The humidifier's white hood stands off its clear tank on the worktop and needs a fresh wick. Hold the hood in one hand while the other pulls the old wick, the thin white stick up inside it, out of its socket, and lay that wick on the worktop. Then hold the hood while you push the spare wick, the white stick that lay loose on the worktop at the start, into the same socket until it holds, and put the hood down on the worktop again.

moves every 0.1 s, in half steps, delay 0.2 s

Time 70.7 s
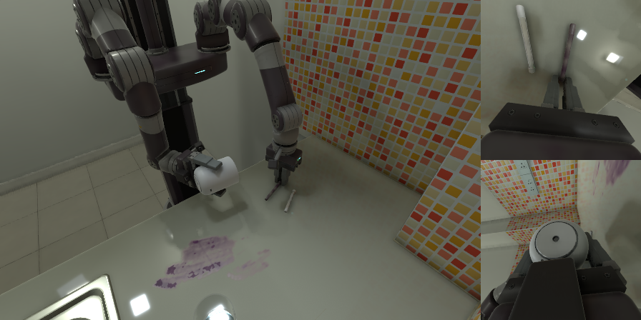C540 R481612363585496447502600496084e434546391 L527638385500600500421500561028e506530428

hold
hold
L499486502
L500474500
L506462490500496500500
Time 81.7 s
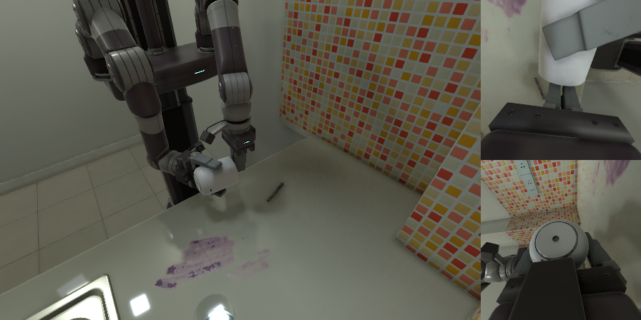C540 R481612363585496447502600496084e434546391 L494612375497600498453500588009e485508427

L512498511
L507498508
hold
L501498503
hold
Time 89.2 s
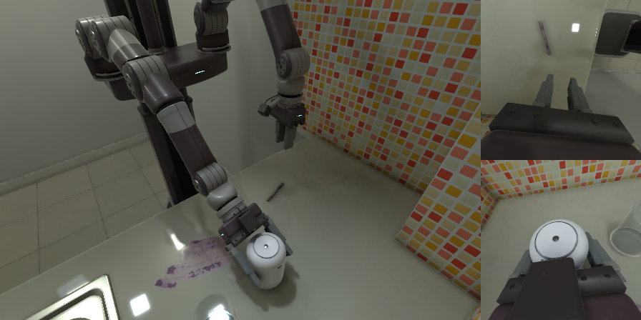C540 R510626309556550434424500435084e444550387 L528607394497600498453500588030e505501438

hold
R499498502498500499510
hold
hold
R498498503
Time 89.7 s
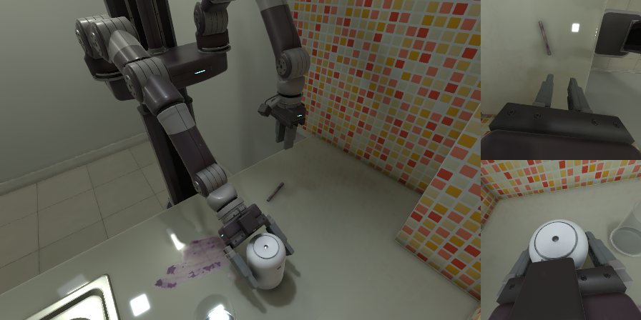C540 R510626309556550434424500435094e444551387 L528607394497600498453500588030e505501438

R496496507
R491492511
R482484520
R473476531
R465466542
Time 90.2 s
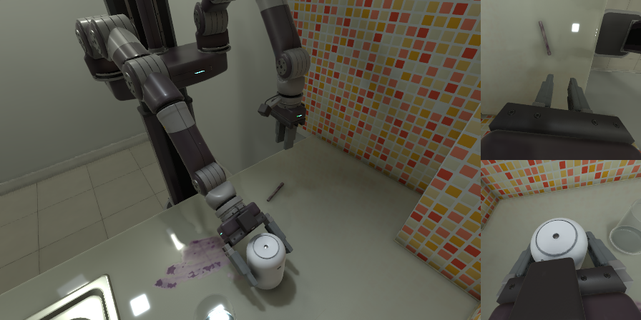C540 R509626310556550434424500435094e444549387 L528607394497600498453500588030e505501438

R457460552
R450454557
R447452562
R452456556
R465468542
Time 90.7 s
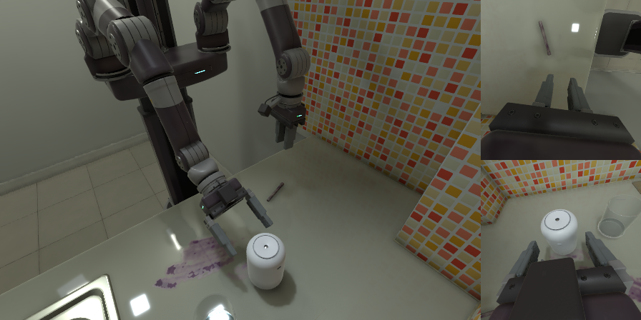C540 R499616323556549434424500435094e442531389 L528607394497600499453500588030e506501438

R479482525
R490492510
hold
hold
R499496502
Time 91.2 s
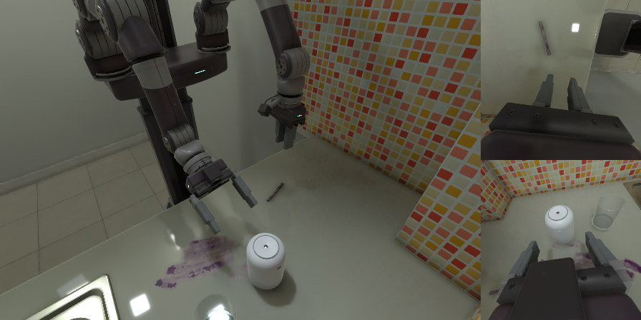C540 R492610330556550434424500435094e439519392 L528607394497600498453500588030e506501438

hold
hold
hold
hold
hold
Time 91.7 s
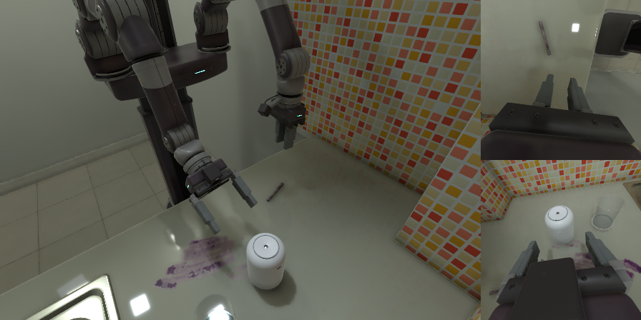C540 R492610330556550434424500435094e439519392 L528607394497600498453500588030e506501438

hold
hold
hold
hold
hold
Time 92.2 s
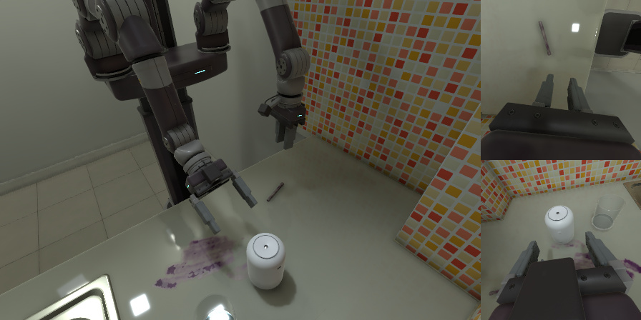C540 R492610330556550434424500435094e439519392 L528607394497600498453500588030e506501438

hold
hold
hold
hold
hold
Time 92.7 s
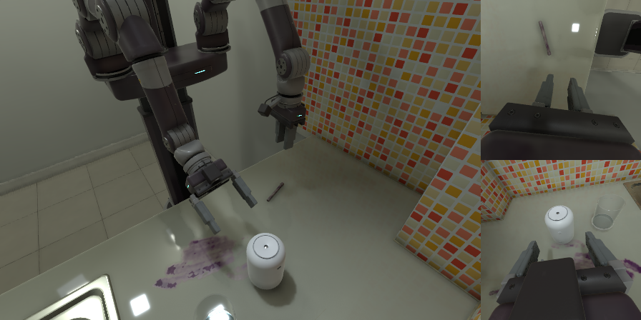C540 R492610330556550434424500435094e439519392 L528607394497600498453500588030e506501438

done
